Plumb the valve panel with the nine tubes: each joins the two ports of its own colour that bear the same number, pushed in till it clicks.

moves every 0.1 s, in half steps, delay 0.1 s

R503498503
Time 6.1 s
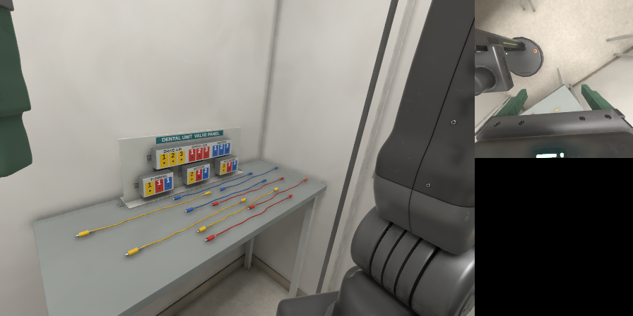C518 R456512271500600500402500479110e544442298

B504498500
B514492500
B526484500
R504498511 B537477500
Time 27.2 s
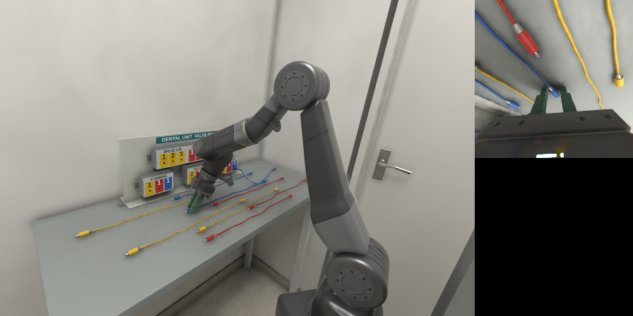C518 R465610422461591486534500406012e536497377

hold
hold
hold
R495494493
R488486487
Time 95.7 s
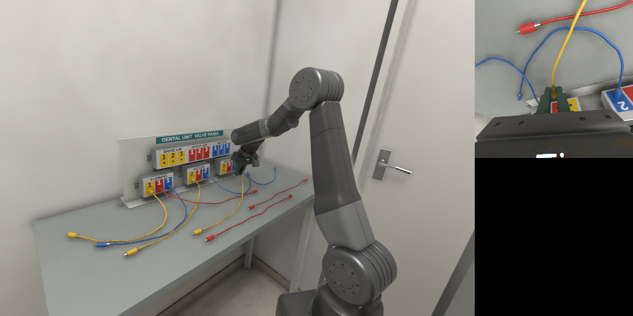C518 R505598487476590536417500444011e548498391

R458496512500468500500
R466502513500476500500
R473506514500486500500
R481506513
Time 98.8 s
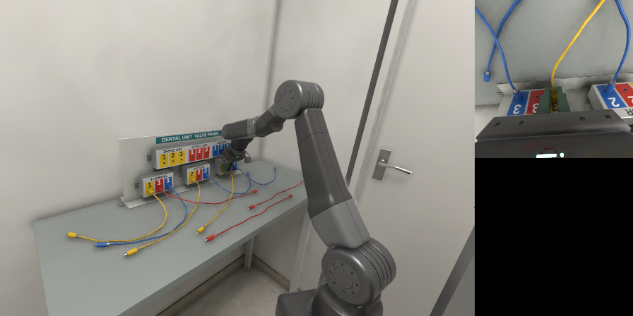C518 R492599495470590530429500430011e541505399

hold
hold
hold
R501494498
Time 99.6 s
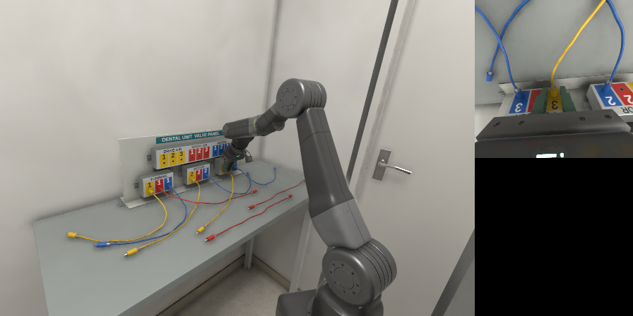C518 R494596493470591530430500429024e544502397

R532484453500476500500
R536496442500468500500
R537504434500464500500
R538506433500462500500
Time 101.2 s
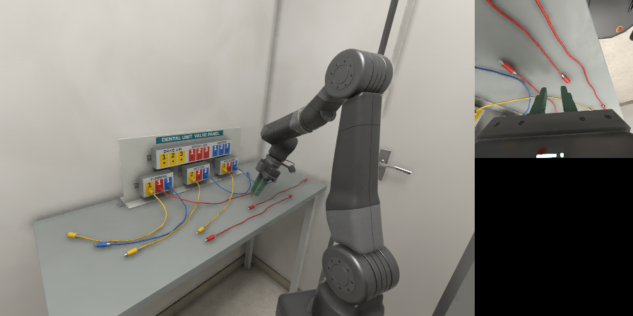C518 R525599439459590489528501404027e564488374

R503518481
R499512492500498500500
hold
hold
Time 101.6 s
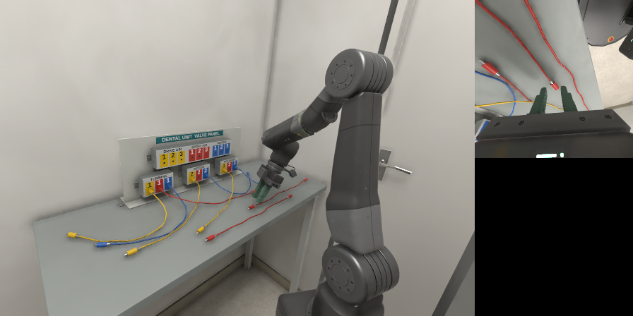C518 R526603436460591485535500406027e564489375

R501500498
hold
R497504497
R491512495
R488522492
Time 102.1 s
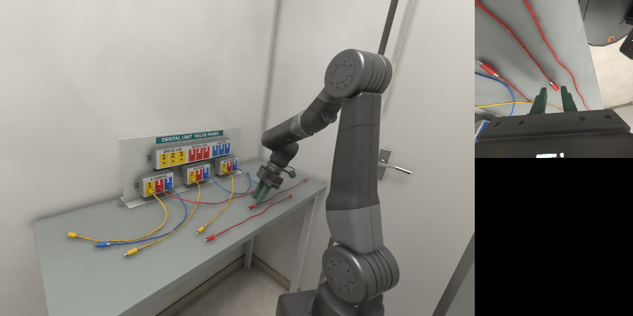C518 R525604435460591485534500406027e563489375

R486530491
R487528494
R490520497
R495512496
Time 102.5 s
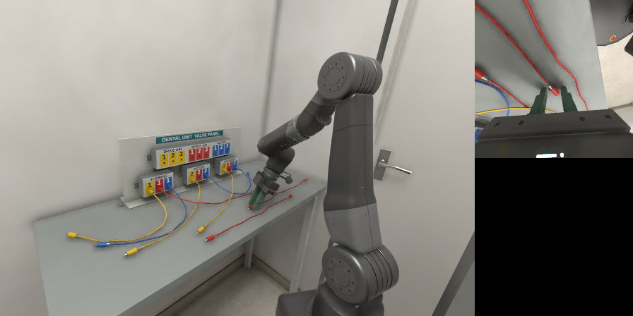C518 R522610434460591485534500406027e561490379

hold
hold
R501502498500500500473
hold
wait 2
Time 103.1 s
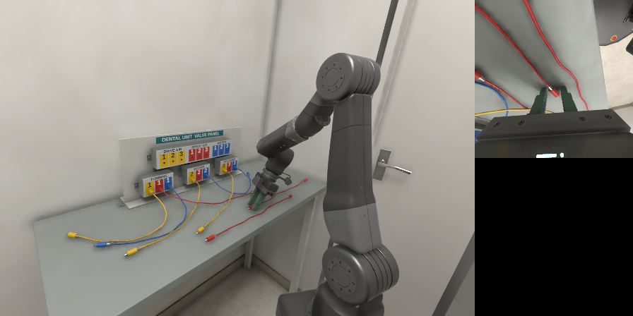C518 R522610434460591485535500406024e560490379

hold
hold
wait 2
R503496500
R505488504
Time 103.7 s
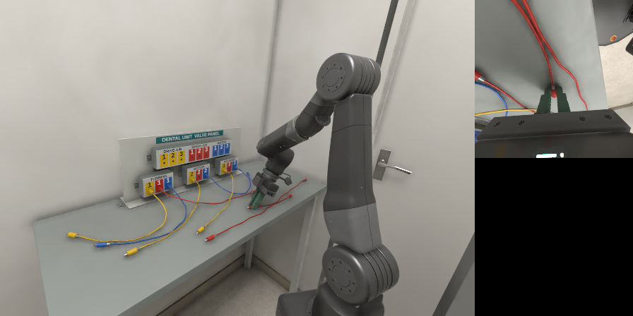C518 R522610434460591485534500406011e561490379

R505472512500504500500
R503460524500512500500
R496462539500522500500
R487472552500528500500
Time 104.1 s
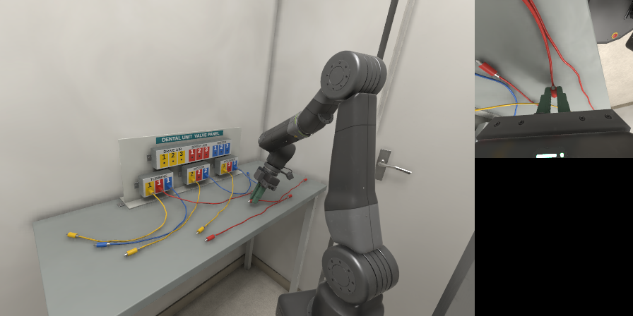C518 R522603439459591489526500403011e562489376

R482482561500532500500
R480488564500536500500
R479490566502536501500
R480490564502536501500
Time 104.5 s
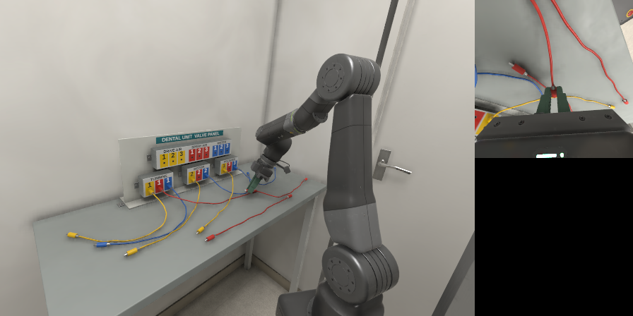C518 R518600454458591500500500400011e560491381

R480490564500536500500
R480490564500536500500
R480490564503536500500
R481490563503536500500
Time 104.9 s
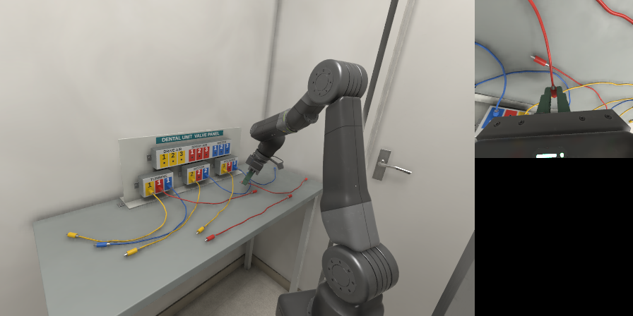C518 R513598468459591511473500404011e557494386

R481490563500536500500
R480490564500536500500
R480490564502536501500
R481492563502536501500
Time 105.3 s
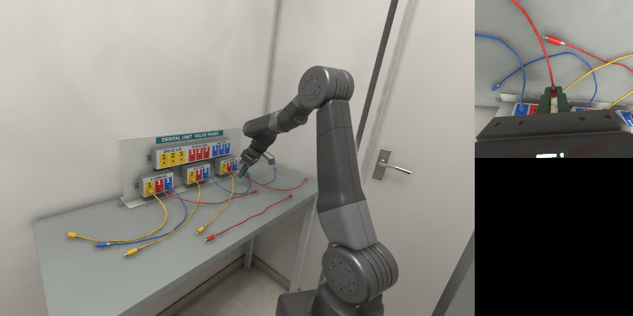C518 R509597483464591522448500415011e553497392

R481496560502534501500
R481502557500530500500
R480508546501520498500
R482512534503512500500
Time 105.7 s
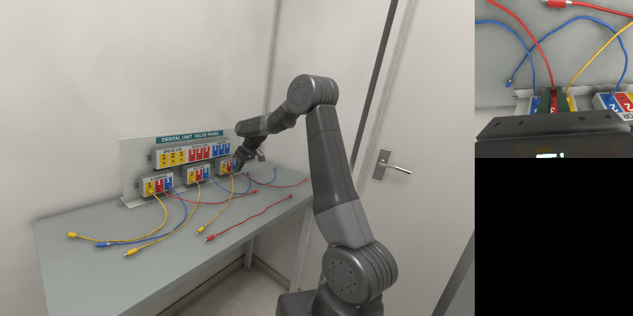C518 R504597495470591529431500428011e547502399

R486510520502506501500
R492506509
R497500503
R500500500
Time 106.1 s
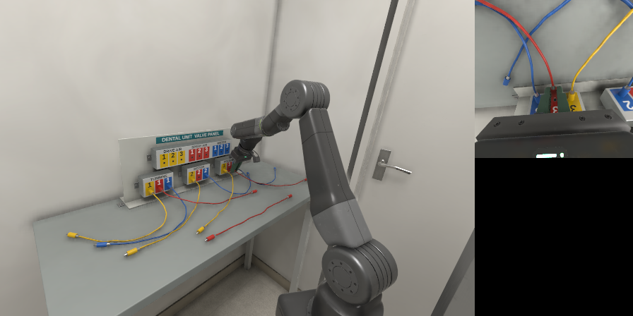C518 R502599498470591530429500430011e545504401

hold
hold
R497498503
R492496506
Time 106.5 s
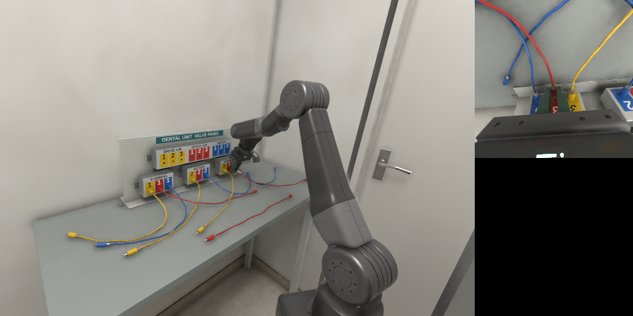C518 R502599499470591530429500430011e545505402

R489496509
R489496509
R488498511502500501500
R483498517505500504500
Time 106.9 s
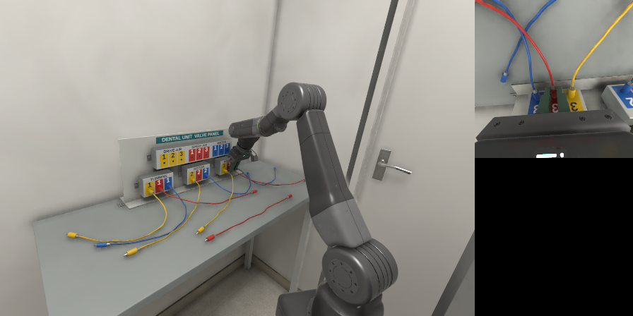C518 R500599500471591529429500430011e544506403

R477498525508500506500
R470498530509500508500
R473498529
R479498522
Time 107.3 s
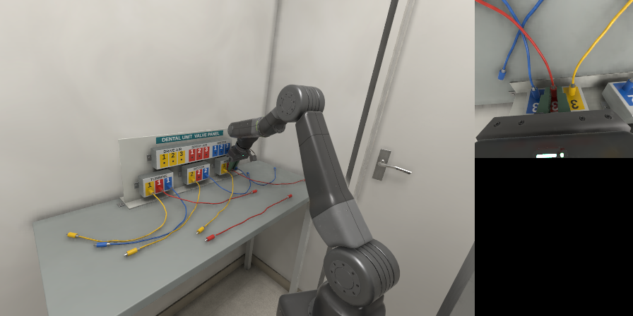C518 R498599502469590530429499429011e543508405

R491500511505500504500
R499500502504500501500
R504500495501500498500
R506500492
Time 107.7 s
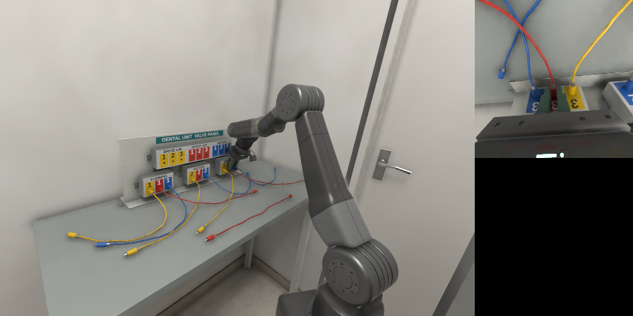C518 R498599502470590531429500430011e543507404

R508500491
R506500492498500499500
hold
hold
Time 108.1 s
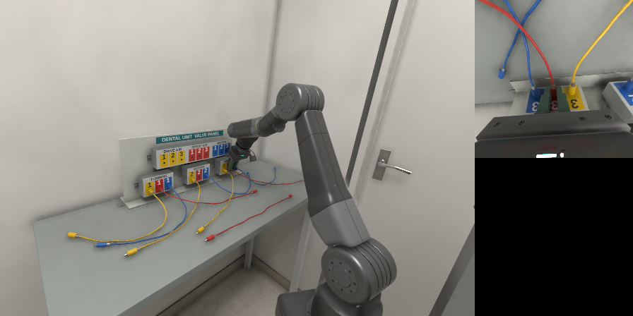C518 R498599502469590531429500430011e543506404

R508500491498500499513
R508500491
hold
hold
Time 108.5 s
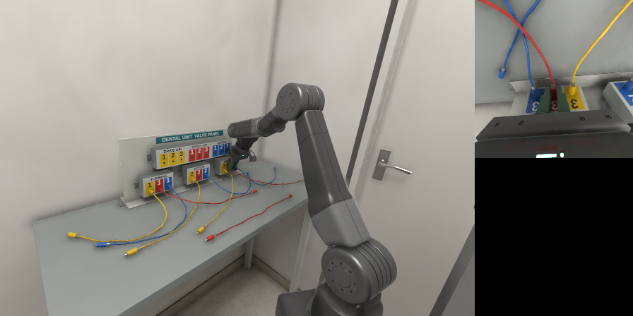C518 R499599501470590531429500430024e544506403

R503496497498500499500
R500500500
R501496498
R504486495
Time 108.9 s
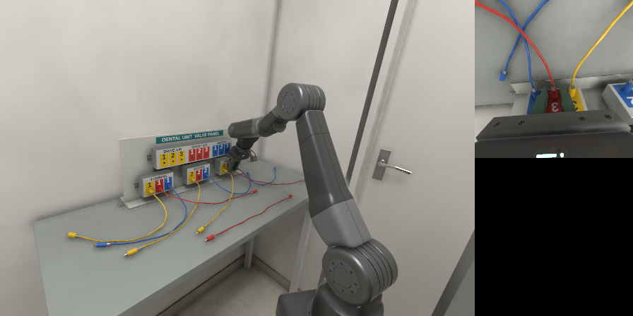C518 R499599501470591530429500430024e544506403

R511476491500502500500
R521470484500506500500
R535474474500514500503
R552486463500522500500
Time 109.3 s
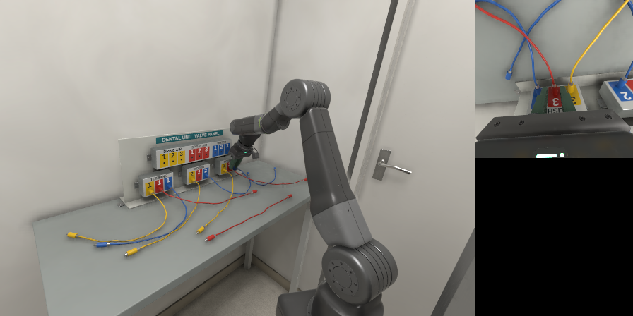C518 R503594498472590532425500434024e547502398

R566496456500530500500
R574502453500536500500
R575506451500538500500
R577508450500540500500
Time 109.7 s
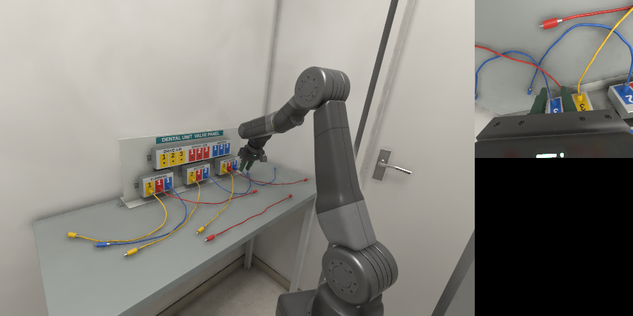C518 R519594488481590538411500455027e553495388

R577508450500540500500
R574508450500538500500
R574508450498538499500
R577506450498540499500
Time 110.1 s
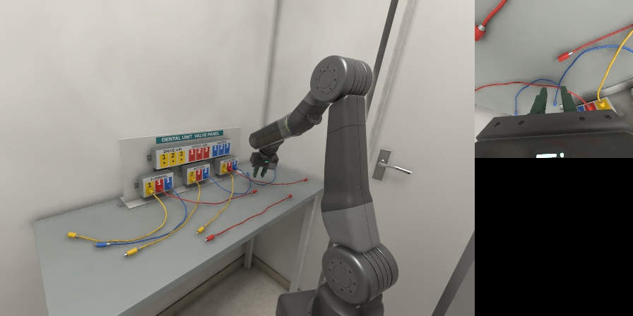C518 R535596477493590542401500483027e559491379

R577506450500540500500
R577506450500538500500
R575508451500538500500
R575508451500538500500
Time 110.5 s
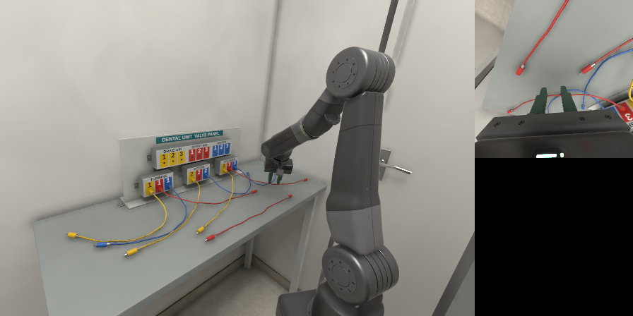C518 R552598466505590542401499512027e565488371

R569512456498536499500
R558516468498530499500
R541520482500520500500
R522518495500510500500
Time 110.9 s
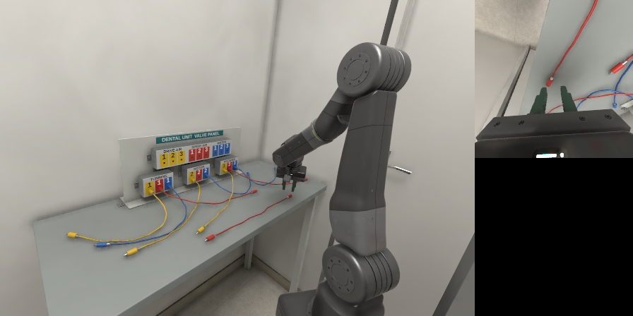C518 R564601459514591540406499534027e567487368

R508512499
R502504501
R500500500
hold
hold
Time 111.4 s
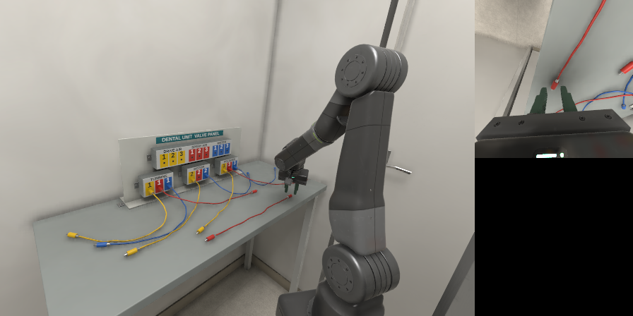C518 R565603459515591539406500535027e567487370

R500510503
R502520507
R504528511
R504528511
R502524510
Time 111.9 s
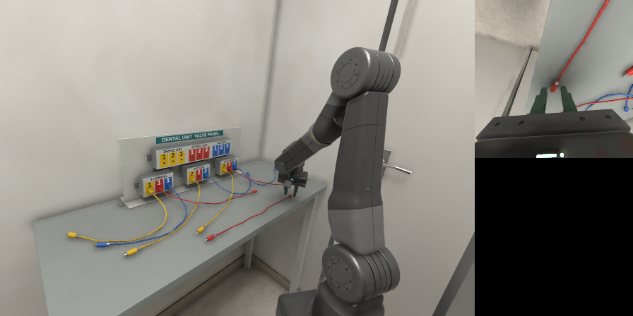C518 R566608461515591539406500535027e565489376

R503516505
R502508501
hold
R501502498500500500473
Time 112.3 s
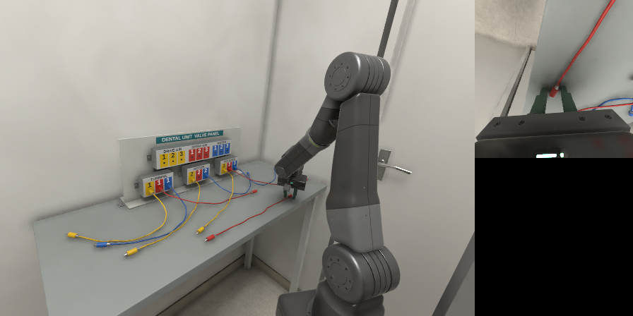C518 R566610462515591540406500535027e565490378

hold
hold
hold
hold
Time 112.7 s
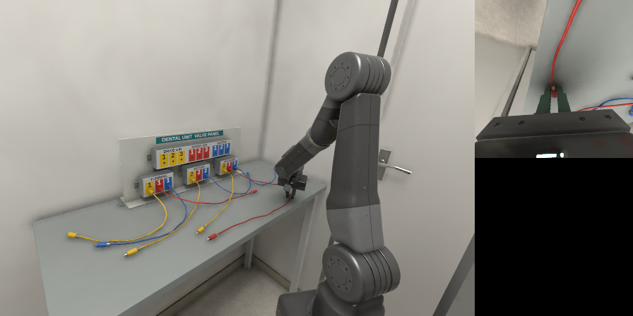C518 R566610462515591540406500535012e565490378

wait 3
R497496497
R492486494
R482470490500494500500
R467460490500488500500
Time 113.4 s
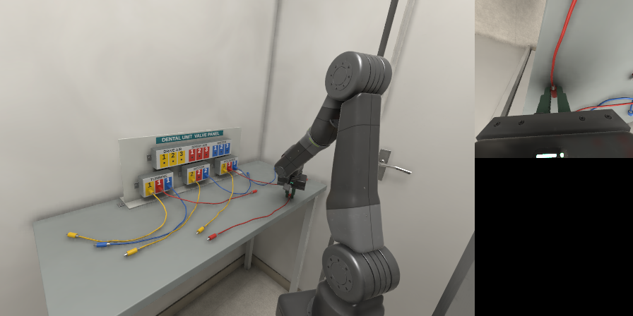C518 R565608461514591540406500535011e565489375

R440462494500480500500
R418472498500472500500
R406482499500468500500
R402488501500466500500
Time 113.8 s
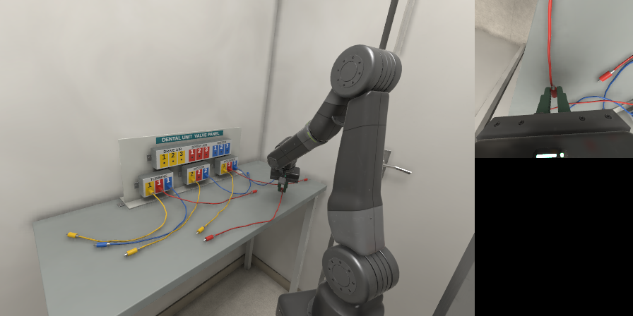C518 R551601461508591542402500518011e563488370

R399490501500464500500
R399490501499464502500
R399490501500464503500
R399492501500464503500
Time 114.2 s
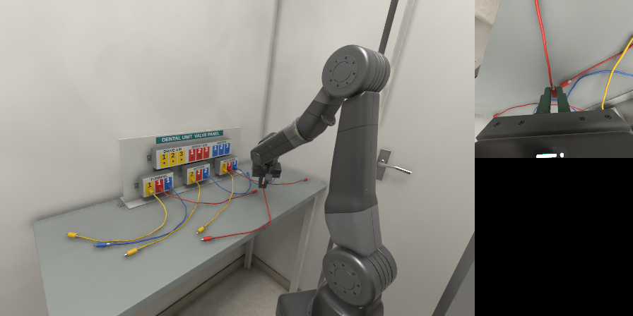C518 R528599461497591542400501491011e558489371

R399492501500464500500
R399490501500464500500
R401490500499464502500
R401490500500464503500
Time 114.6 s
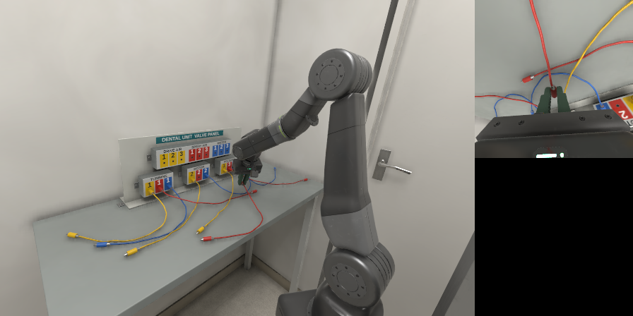C518 R506597462486591540407501465011e551491374

R401490503502464501500
R402490501500464500500
R407496502499466502500
R415504504499470502500
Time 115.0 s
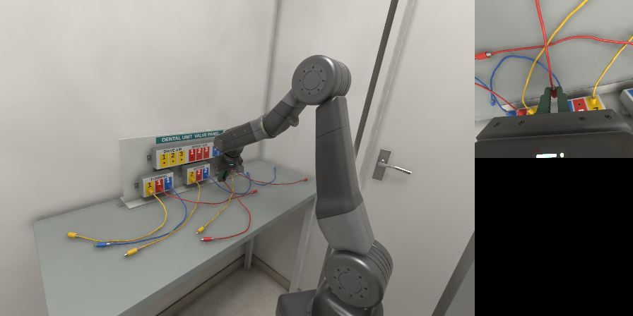C518 R484596462475591534420500441011e542495378

R433510509502478501500
R453514512502488501500
R473510511
R488506508500498500500
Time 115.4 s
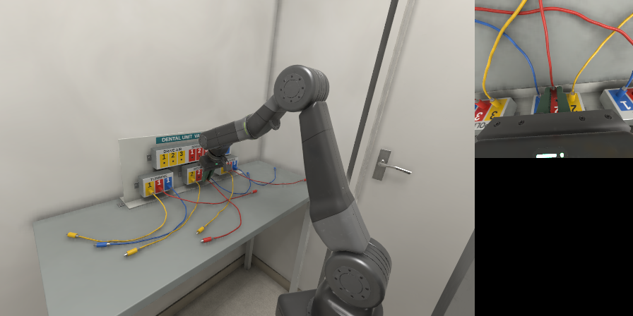C518 R470599465470591530429500430011e535499383

hold
hold
R503496500
hold
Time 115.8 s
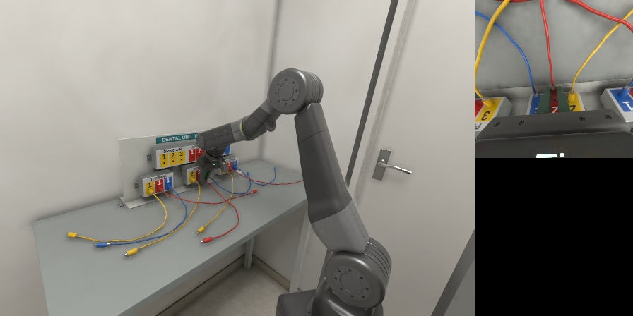C518 R469599466470591530429500430011e534500384

hold
R500496503
R494496508
R491496511
R491498511
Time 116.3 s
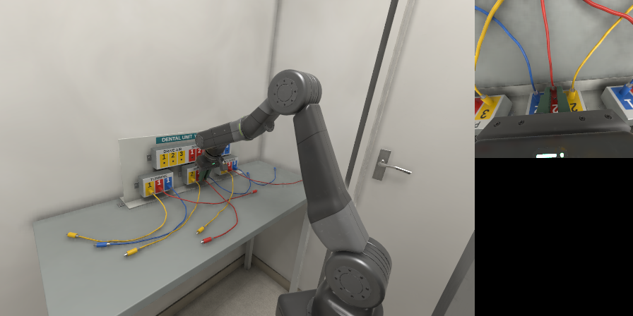C518 R468599467471591530429500430011e533501385

R490498512503500503500
R483498517505500504500
R477498525506500508500
R473498529508500509500
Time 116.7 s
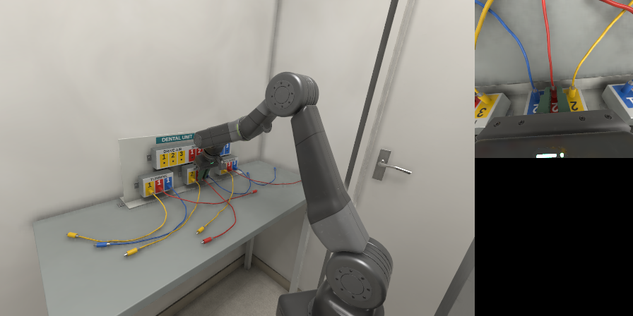C518 R466599469470591530429500429011e532502386

R475498526
R478498523
R487498515506500505500
R496498507505500504500
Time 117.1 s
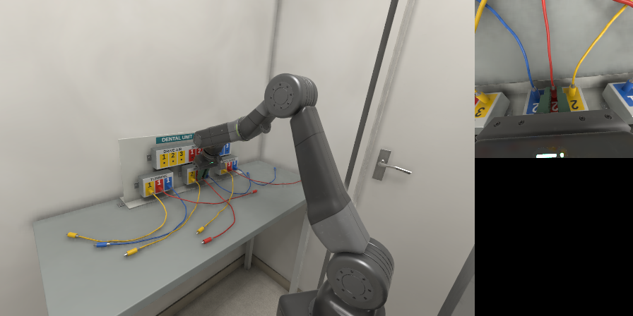C518 R466599469470591530429500430011e532502386

R502498501503500503500
R505498497502500501500
hold
hold
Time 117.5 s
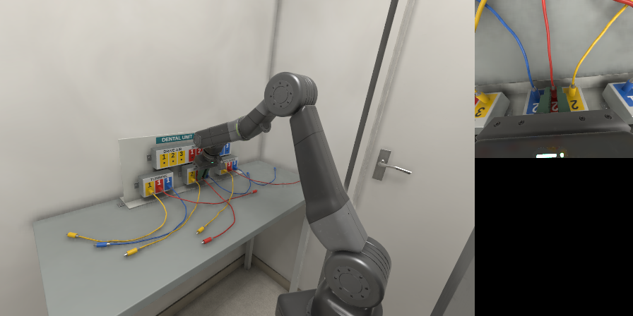C518 R466599469470591530429500430011e532501386

R505498497500500500513
hold
hold
hold
hold
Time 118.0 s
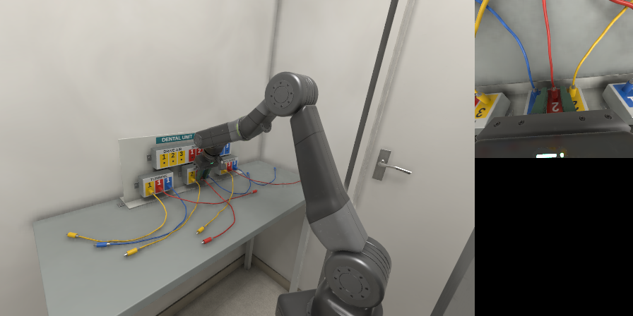C518 R467599468470591530429500430024e533501386

R501498498
R501494498
R504486495
R509478486500498500500
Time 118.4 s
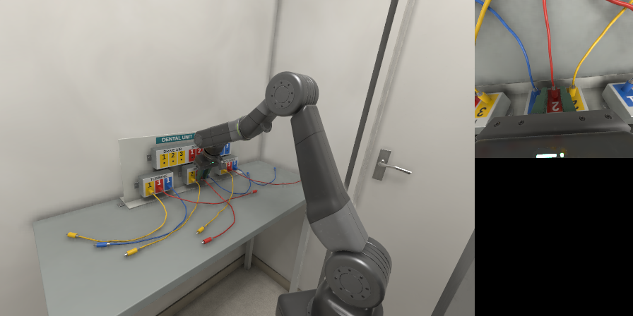C518 R467598468470591530429500430024e533501385

R515470476500494500500
R519472459500488500503
R523484436498478499500
R524496418498468496500
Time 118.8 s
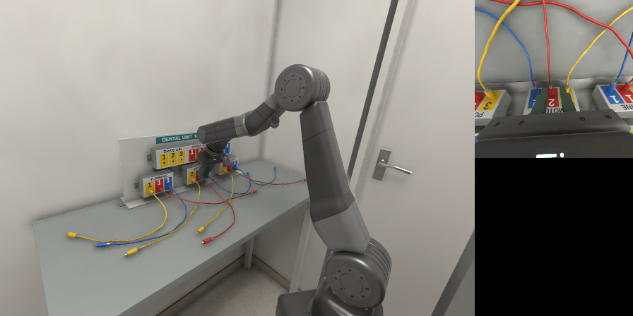C518 R470593459468591526436500423024e539496379

R526504407498464496500
R527506403497462497500
R527506403497462497500
R527506403498462496500
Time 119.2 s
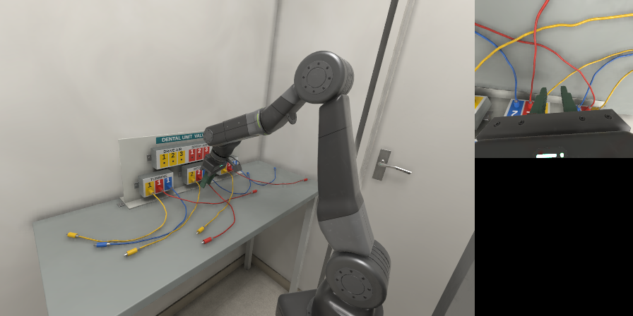C518 R476595439464592516460500408027e547491369

R527508403498462496500
R527508403498462496500
R527508403498460496500
R529506404500460494500
